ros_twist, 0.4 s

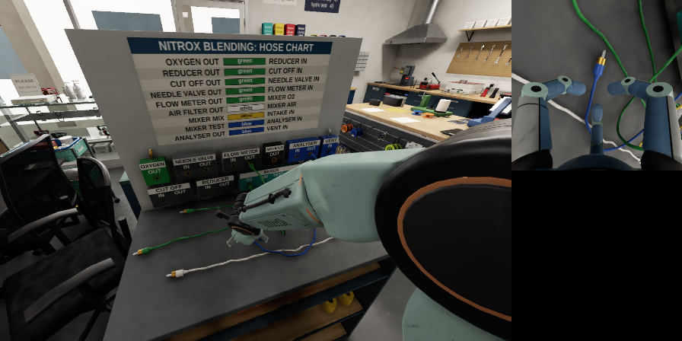R 484 86 49, 50 -10 -86, 26 -93 26, 36, tips 0 -26 132, 22 13 133, -22 13 133. Base. Head -17 32. Camera 69 183 562, 81 -25 -53, -30 -95 0

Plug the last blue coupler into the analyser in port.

twist: {linear: {x: 0.001, y: -0.009, z: 0.004}, angular: {x: 0.02, y: 0.33, z: 0.41}}
gripper: {position: 0.036}
thumb: {thumb_x: 0.000, thumb_y: 0.000, thumb_z: 0.000}
index: {index_x: 0.000, index_y: 0.000, index_z: 0.000}
middle: {middle_x: 0.000, middle_y: 0.000, middle_z: 0.000}
cmd_vel: {linear: {x: 0.000, y: 0.000}, angular: {z: 0.000}}
head: {pan: 0.00, tilt: 0.00}
